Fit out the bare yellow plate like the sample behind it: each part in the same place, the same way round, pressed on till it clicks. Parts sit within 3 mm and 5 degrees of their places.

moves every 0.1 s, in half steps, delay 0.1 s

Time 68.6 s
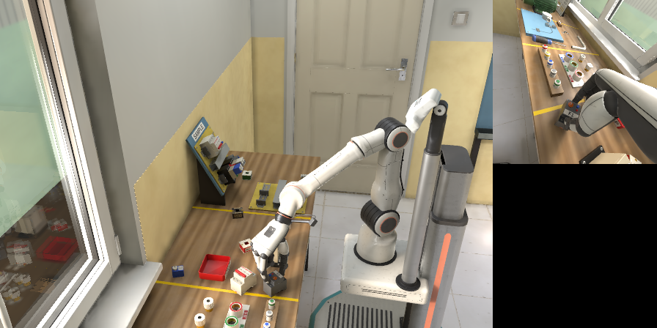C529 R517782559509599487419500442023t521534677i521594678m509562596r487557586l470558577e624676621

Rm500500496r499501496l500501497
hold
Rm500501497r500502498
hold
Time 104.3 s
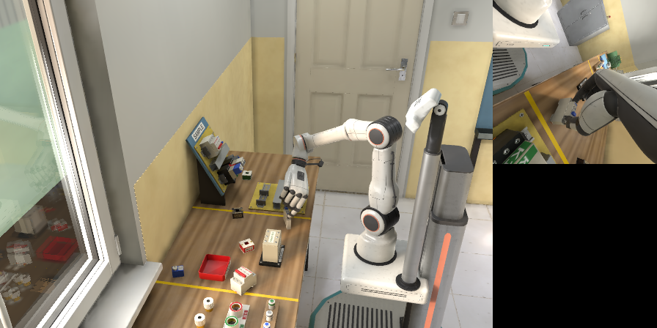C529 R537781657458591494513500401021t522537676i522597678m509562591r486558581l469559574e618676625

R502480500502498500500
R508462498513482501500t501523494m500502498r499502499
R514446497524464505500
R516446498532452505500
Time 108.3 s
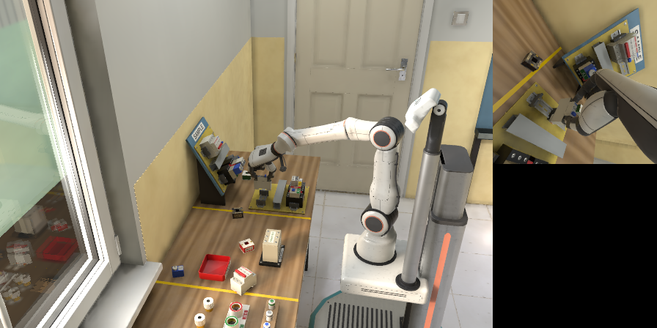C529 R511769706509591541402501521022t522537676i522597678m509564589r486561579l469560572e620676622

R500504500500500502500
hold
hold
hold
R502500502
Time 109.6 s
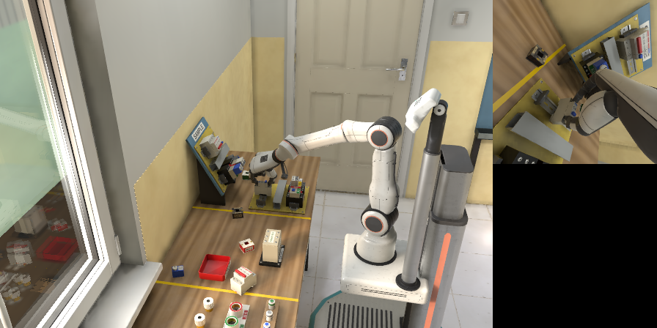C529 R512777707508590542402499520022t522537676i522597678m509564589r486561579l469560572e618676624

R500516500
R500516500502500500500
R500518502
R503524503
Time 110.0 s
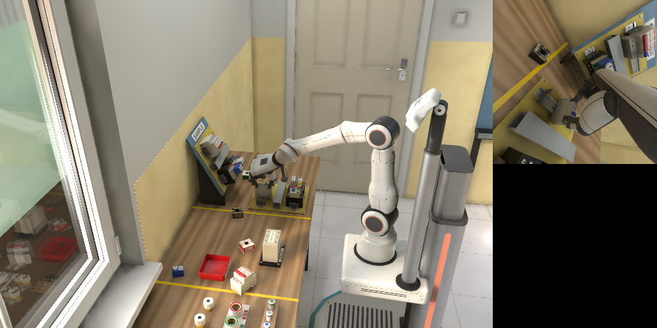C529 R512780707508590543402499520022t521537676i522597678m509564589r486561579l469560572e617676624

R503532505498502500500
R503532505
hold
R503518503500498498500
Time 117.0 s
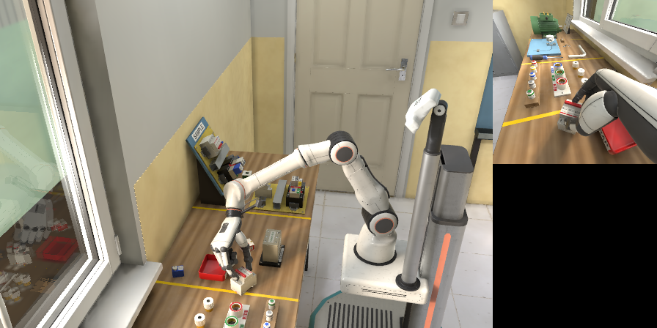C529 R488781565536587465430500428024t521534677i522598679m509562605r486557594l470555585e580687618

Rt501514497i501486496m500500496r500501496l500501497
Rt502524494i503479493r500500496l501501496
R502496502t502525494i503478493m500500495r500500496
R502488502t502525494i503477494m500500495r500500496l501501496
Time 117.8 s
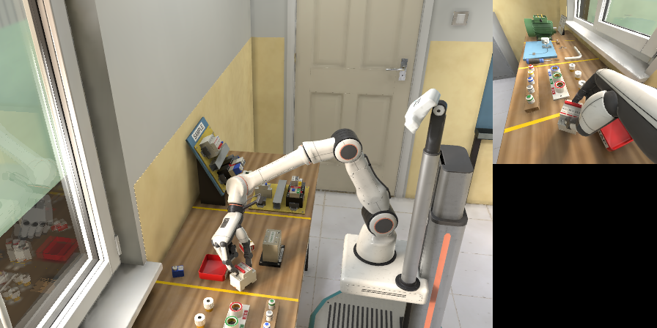C529 R488774566533586462423501436022t521536676i521596678m509562596r486558586l470557578e584685619

R513436538503564497500i504476493m500500496r499501496l500501497
R514452542503566497500m500500496l500501497
R516462544503564497500
R514470542503558497500i503476493m500502497r500502498l500501498
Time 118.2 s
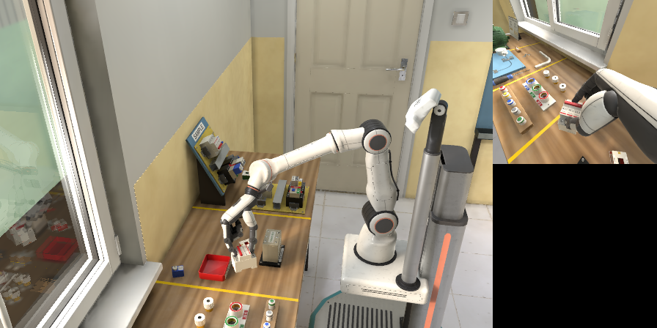C529 R490762573514586452402505479022t521536676i522596678m509562591r486559581l469559574e608677620

R513476540503552497500
R513482540503548497500
R513484538504544499500
R510486537504542499500
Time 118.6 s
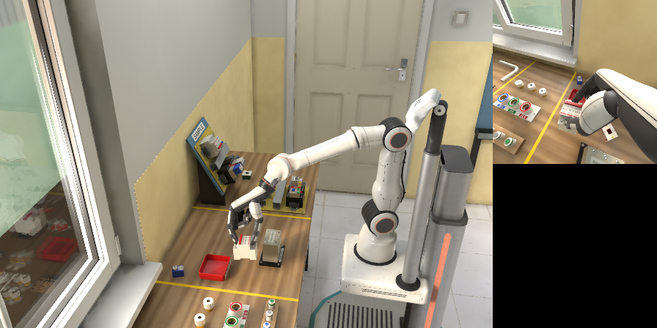C529 R492757582496587450402507519023t521536676i522596678m509564589r486560580l469560572e626676620

R511486539503542497500
R511488539503542497500
R511490541504542499500
R510490545504544499500
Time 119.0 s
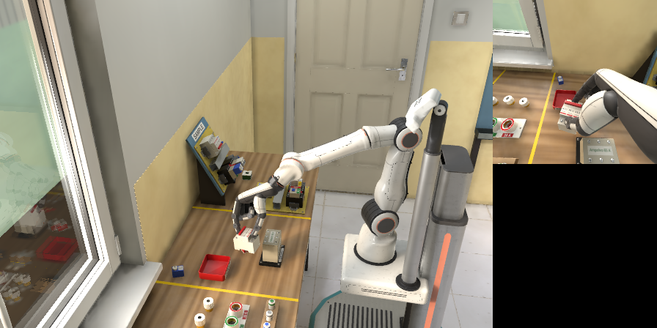C529 R493755590482587455414508550023t521536676i522596678m509564589r486560580l469560572e635677622

R511488549502548498500
R512490555502554498500
R514490564503562497500
R514490573503568497500
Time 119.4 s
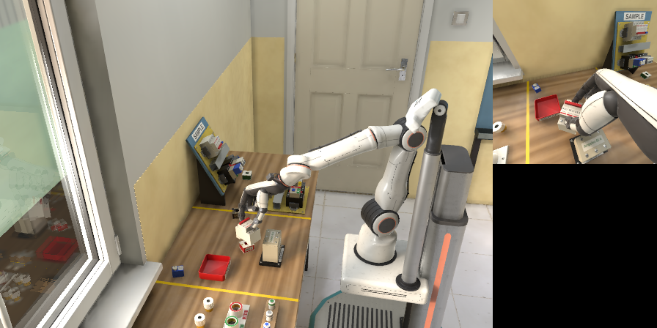C529 R495753602466587465439508579023t521536676i522596678m509564589r486560580l469560572e640678624

R513490577503570497500
R514494579505570497500
R514494583505572497500
R513498583503572497500
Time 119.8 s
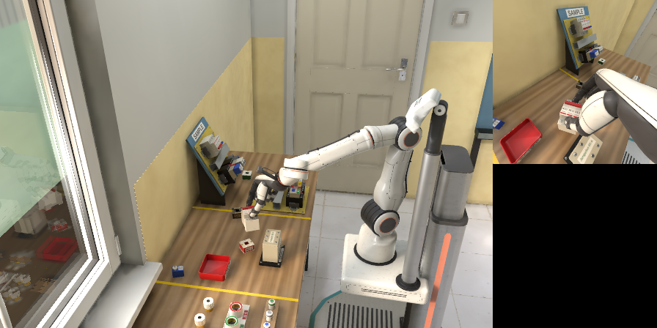C529 R498752620454588487487508599023t521536676i522596678m509564589r486560580l469560572e635677624

R513498587503574497500
R511500588505572497500
R512500590505572497500t504524494r499501499
R510504592505572497500
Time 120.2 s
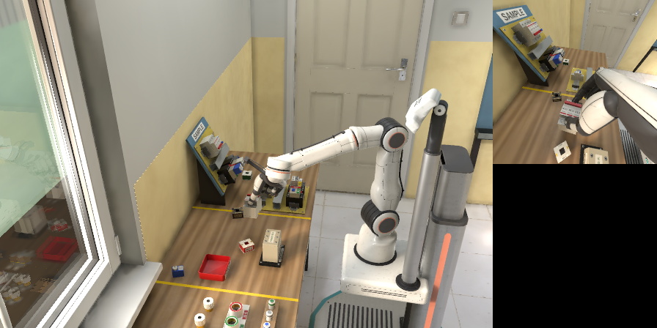C529 R501751640455588514540506591023t521536676i522596678m509564589r486560580l469560572e622676620

R510504592503570497500
R509506594503570497500
R509508596505572497500
R508514599505572497500
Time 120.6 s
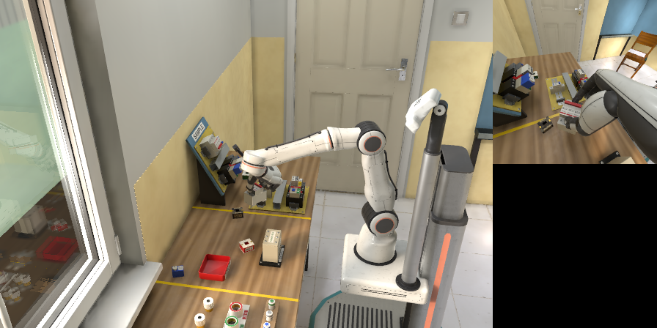C529 R504752661470588536581504558023t521536676i522596678m509564589r485561579l469560572e603678619

R508516599505570497500
R508522599505570497500
R507532597503568497500
R506546583504558499500
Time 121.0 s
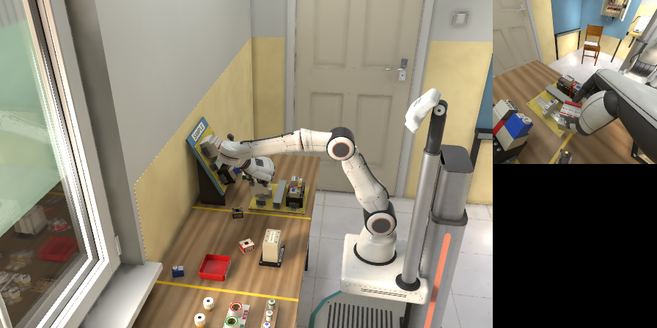C529 R507757683495588548600501509023t521536676i522596678m509564589r485561579l469560572e581687626

R506560562504544499500
R506554536502526500500
R504536516
R502516502
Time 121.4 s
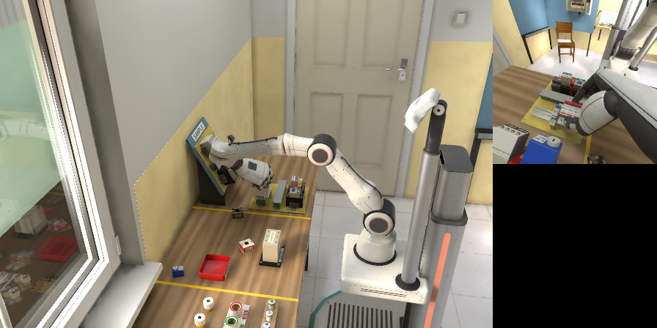C529 R508769695511587548598499479023t522536677i522596678m509564589r485561579l469560572e566698637

R502504498
R502498498
hold
hold
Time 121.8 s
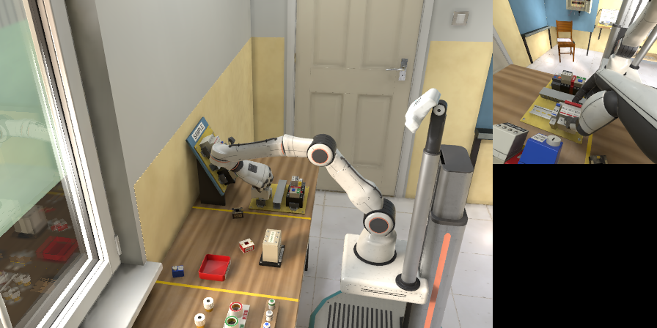C529 R508770695510587549598500480023t522536676i522596678m509564589r485561579l469560572e566699637

hold
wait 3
R502498498
hold
hold
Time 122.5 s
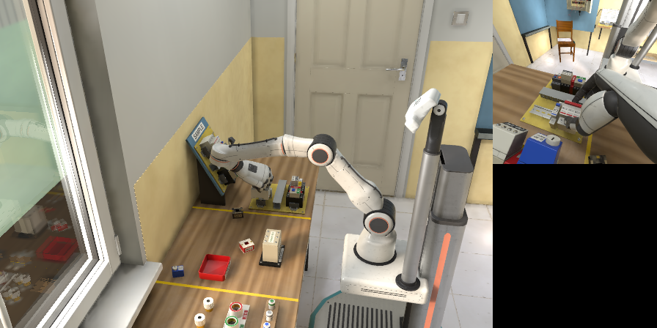C529 R508770695510587549598500480023t522536677i522596678m509564589r485561579l469560572e566699637

hold
R505498505500502500500
R507498513
R507498515
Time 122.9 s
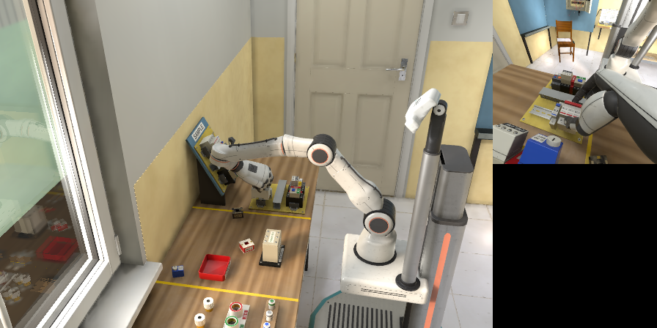C529 R509771695511587548598500479023t522536676i522596678m509564589r485561579l469560572e566699637

R507498513500500498500
R506502507
R505506503
R502512502
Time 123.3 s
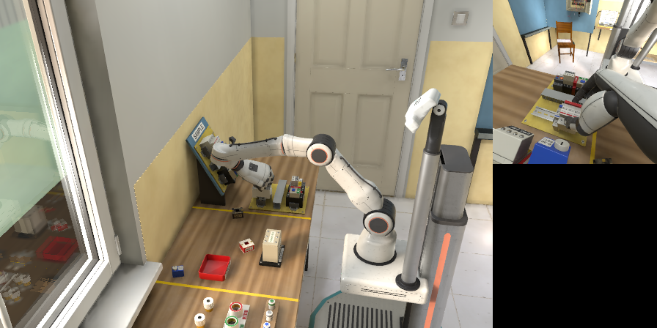C529 R510771698512587548598499479023t522536677i522596678m509564589r485561579l469560572e566699638

R502518500
R502522500
R502522500
R502518500
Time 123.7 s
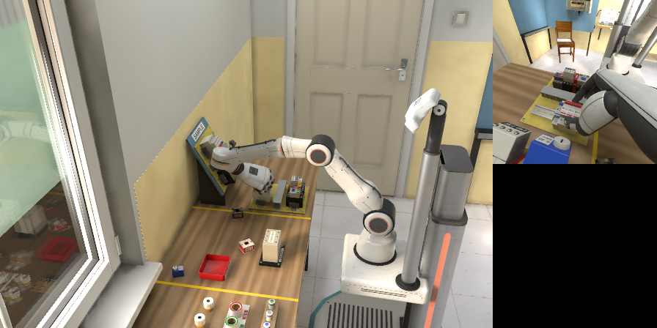C529 R510776698512587548598499479023t522536677i522596678m509564589r485561579l469560572e565700639

R502514500
R502514500t502523494
R502516502
R503520503
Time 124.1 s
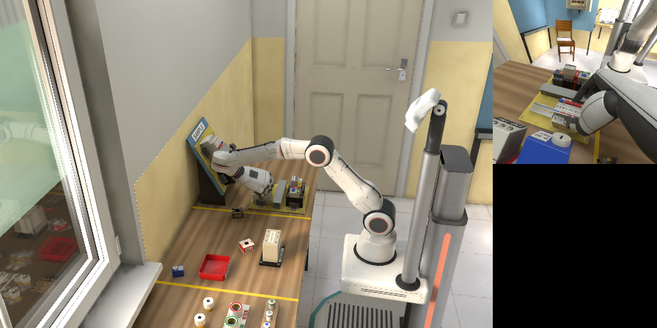C529 R510780698511587549598499479023t522536676i522596678m509564589r485561579l469560572e564701639

R503528505500498500500
R504530507
R504526507
R503514505
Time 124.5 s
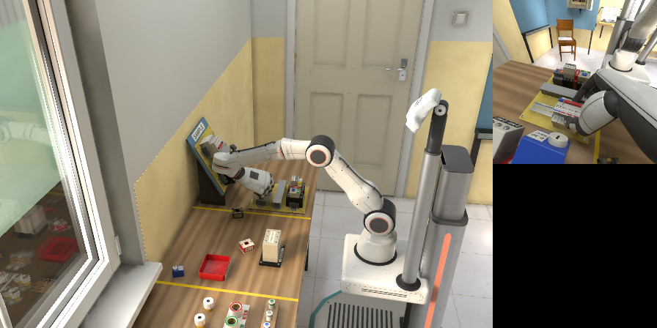C529 R510780698510586550598500480023t523536676i522596678m509564589r485561579l469560572e564700639

R502502502496502499500
R502494502
R502490500500502500500
R502490500
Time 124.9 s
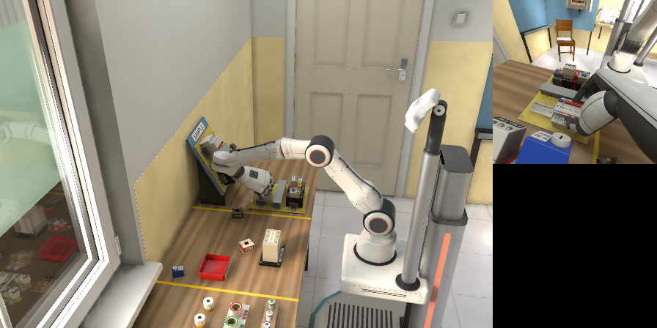C529 R510780698511587548598499479023t522536676i522596678m509564589r485561579l469560572e564701639

R502490500
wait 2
R502494500500500500500t502512497i502488497
R502496500t501500500i501500500
Rt500499500i500501500
R502498500t500499500i500501500
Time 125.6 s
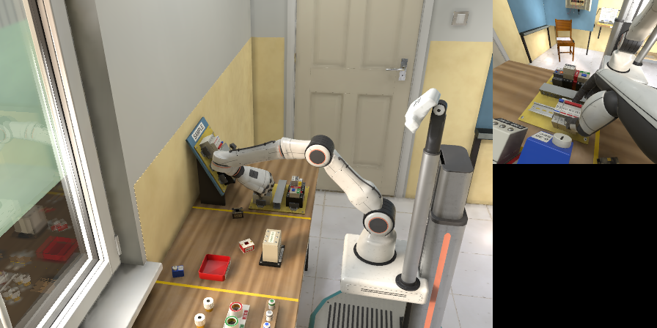C529 R510779698512587548598499478025t521535676i522597678m509564589r485561579l469560572e564701639

Rt500498500i500501500
R502500498t500498500i500502500
R502488498t501491500i500509500m500498506r500498505l501497503
R502474498500498500500i500510500m500497510l500498504
R501456494498488502500i500507500m500498512r501496506l501497508
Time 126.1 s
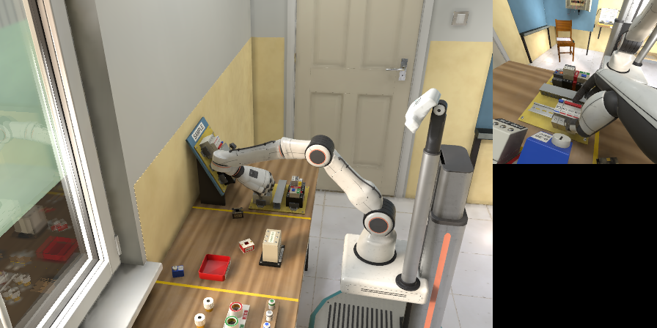C529 R510778698512587548598499479030t521531676i521602678m509564590r485560580l469559573e565700639

R496448484497476507500m500500509r500499507l501499505
R486456466497460513500t500499500m500501506
R474476446494446520500m500500504r500500506l501500502
R461488429492438520500m500500502r500500503l500500502
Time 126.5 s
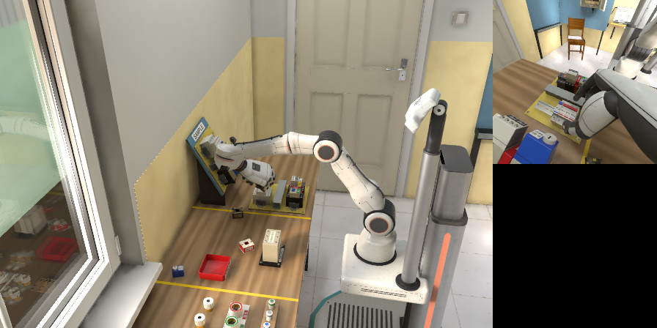C529 R507769694498588548600504497039t522525676i521608678m509562603r486557589l469556580e573693634

R454490416489438517500r500500503l500500502
R445492410490440512500r500500502l500500502
R440494405492442510500l501500502
R437496401495446507500
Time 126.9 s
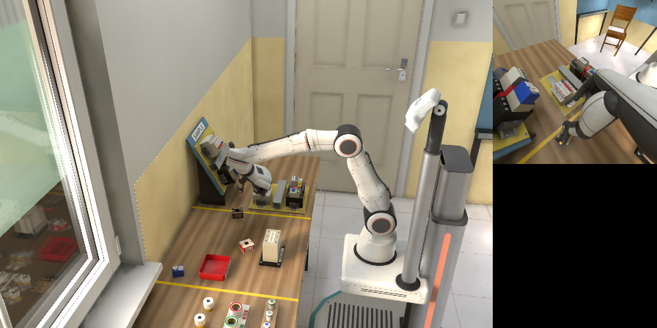C529 R495767676468588534590517541040t522524676i521609678m509562605r486557593l469556582e588683624

R434496398499448504500l501499501
R432498396501452504500
R430500397502454502500
R430500397506456501500
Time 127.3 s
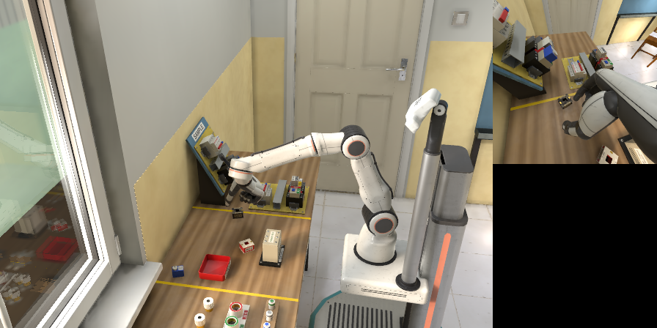C529 R480767654455587518567520571040t522524676i521609678m509562605r486557594l470555584e590682619

R429500395507458503500
R429502395507460503500
R430502399508462500500
R427502395508462500500
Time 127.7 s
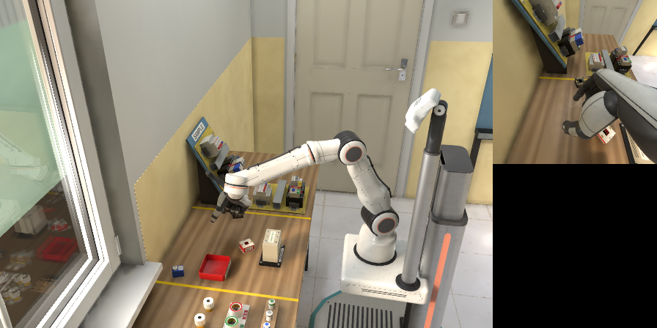C529 R464767630451587508542515590040t522524676i521609678m509562605r486557594l470555584e584685612

R427504395510462498500
R425508396509462494500
R425512396508464490500
R426516400509464486500
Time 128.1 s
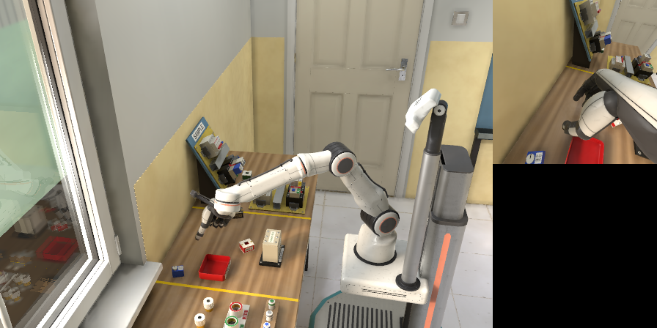C529 R448769607453588501516507599040t522524676i521609678m509562605r486557594l470555584e574693604

R430522405509464484500
R442534425504470483500
R457542444503478485500
R475540471502486491500
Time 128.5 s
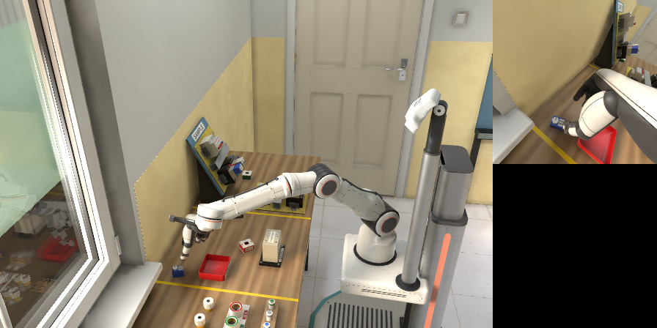C529 R434774586467594497491500600040t522524676i521609678m509562605r486557594l470555584e559709594

R491532488
R498518500
R500508502
hold
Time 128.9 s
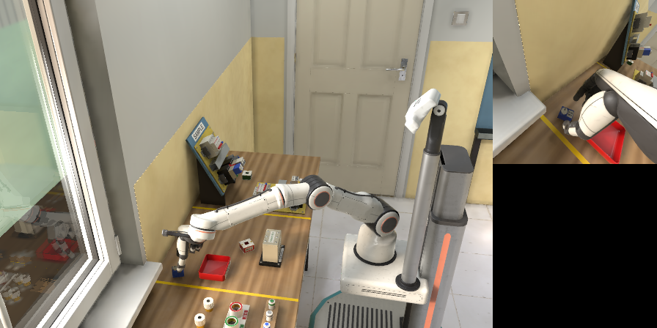C529 R430782582471596496485499599040t522524676i521609678m509562605r486557594l470555584e554716591

hold
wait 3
R503498503
hold
hold
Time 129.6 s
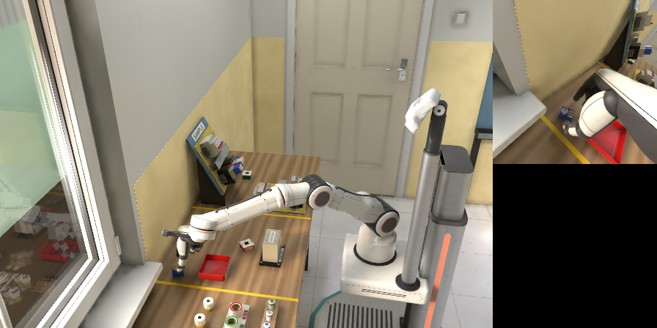C529 R430782582471596496485500599040t522524676i521609678m509562605r486557594l470555584e555715592

hold
R502502502t500506500i500494500
R503506503
R503508503500498500500i500494500
R503506503t500504500i500494500
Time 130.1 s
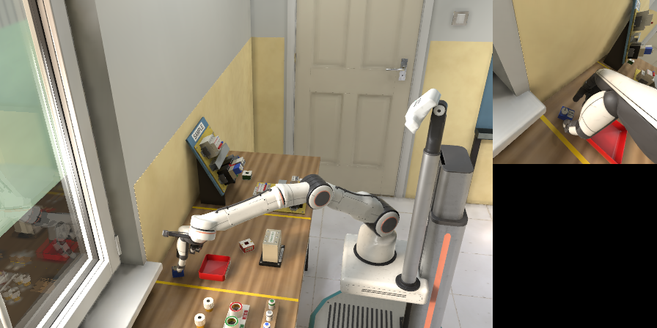C529 R430783582471596496485500599033t522528676i521604678m509562605r486557594l470555584e555715592

R501506504t500504500i500494500
R501510504t500504500i500494500
R498522502t500504500i500494499
R494532501t500504500i500494499
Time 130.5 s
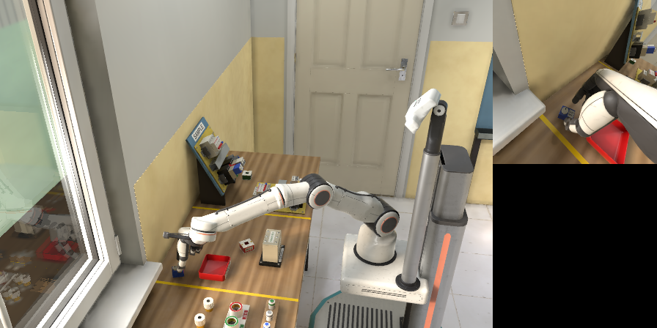C529 R430785583471596496484500599025t521533677i522598678m509562605r486557594l470555584e555715592

R494532499t500504500i500494500
R496520501t500504500
R498510500t500504500i500496500
Rt500504500i500494500
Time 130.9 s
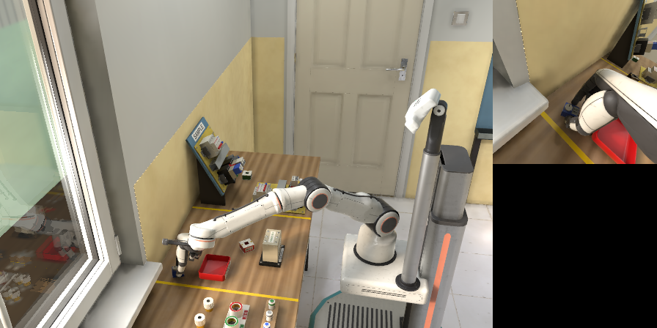C529 R429792583471596496484500599018t522538677i522591678m509562605r486557594l470555584e553718592

Rt500505500
Rt500501500i500499500
R502498502t501516496i502486495m500500498r500500498l500500499
Rt503531490i505471488m500499495r500500496l501500496
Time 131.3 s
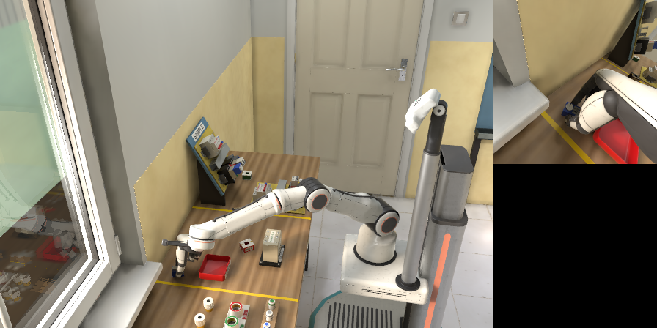C529 R428792582471596496484500599014t522540677i522588679m509562605r486557594l470555584e553719592

Rt504541484i507461482m500500495r500500496l501501496
Rm500500495r500500496l501501496
Rt504541484i507461482m500500495r500500496l501501496
Rr500500496
